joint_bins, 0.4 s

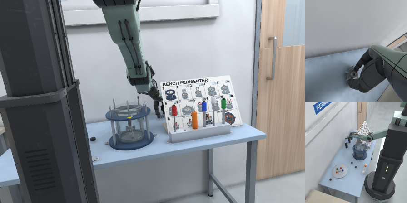R joints -77 45 34 -29 -53 53, 313 714 23, 0 0 -100, 81 59 0, 18, tips 19 30 149, 21 80 150, 8 53 83, -13 49 74. Torso joints 658. Base. Camera 65 -532 439, 15 96 -24, 98 -17 -8

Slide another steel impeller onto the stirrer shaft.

128 127 131 129 126 127 0 128 132 127 129 123 127 128 128 126 128 129 126 128 128 128 128
